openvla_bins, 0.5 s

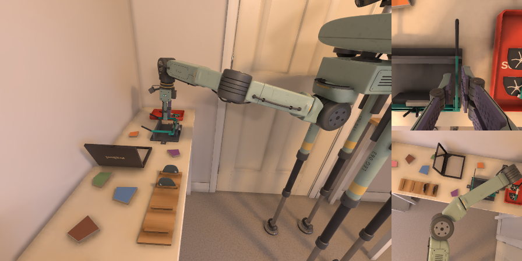R -154 -76 907, -11 87 48, 4 -48 88, 14. Base. Camera 440, 3 -87 -48

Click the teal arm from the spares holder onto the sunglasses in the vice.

141 127 127 128 132 121 30 128 128 128
